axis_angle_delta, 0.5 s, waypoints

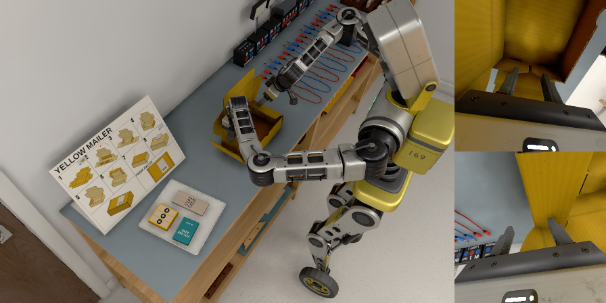R 514 -67 108, 49 -2 -87, 6 100 1, 70. L 504 173 75, 1 0 -100, -100 6 -1, 47. Base. Camera 70 925 1184, 32 -50 -80, -85 -53 0

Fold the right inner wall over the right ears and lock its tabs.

right position: 1.3 2.2 -4.6; rotation: -0.08 -1.00 -0.04 5.3; gripper: 3.8
left position: 0.1 0.0 -1.3; rotation: 0.40 0.90 0.19 0.3; gripper: 5.2
base: 0.0 0.0 0.0
